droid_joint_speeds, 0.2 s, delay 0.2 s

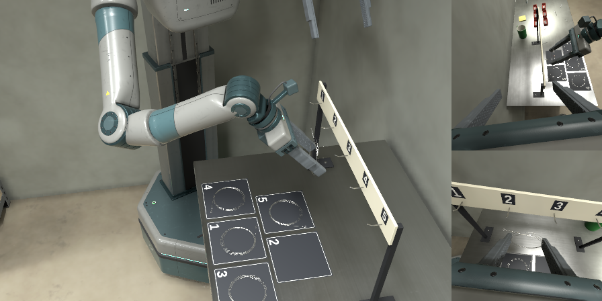R joints 50 21 -39 97 -116 80 -17, 694 -17 204, 27 61 -75, 92 -40 0, 75. L joints 157 29 -144 139 81 -40 -94, 522 171 413, 55 -8 -83, -25 -97 -7, 128. Torso joints 825. Camera 1325 -597 976, -66 36 -67, 49 87 -2

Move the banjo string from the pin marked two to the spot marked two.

[-0.06, 0.10, 0.02, -0.04, -0.15, -0.03, 0.16, 0.42, 0.00, 0.00, 0.00, 0.00, 0.00, 0.00, 0.00, 0.00, 0.000]
